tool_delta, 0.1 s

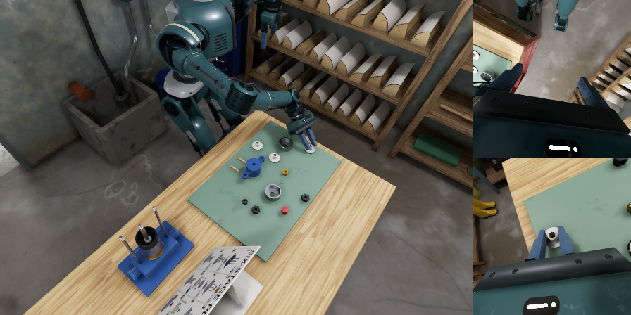R 319 900 756, 45 67 -59, -79 0 -61, 24. L 148 665 1136, 0 100 0, 41 0 91, 110. Base. Camera 937, 2 79 61, 100 -2 0

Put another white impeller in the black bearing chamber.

R500500500500500500499
